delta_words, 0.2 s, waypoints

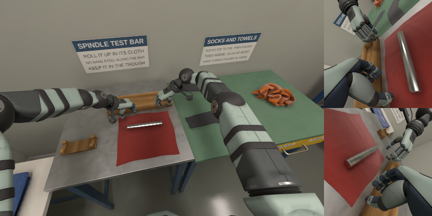R 10 534 508, -5 99 12, -98 -2 -22, 23, tips 13 21 105, 18 57 105, 3 57 105, -10 57 102. L -167 536 447, -3 100 9, -74 4 -67, 44, tips 13 -11 104, 18 -67 106, 4 -67 105, -10 -67 103. Base. Camera 1462, 0 74 67, 100 0 0

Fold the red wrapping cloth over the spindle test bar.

R away 1 cw 1 close 1t500501499i500500500m500499500r500500500 L left 43 up 4 away 15 tipaway 2 cw 30 tipleft 2 open 1t500500500i500500500m499500500r500500500 B500500500
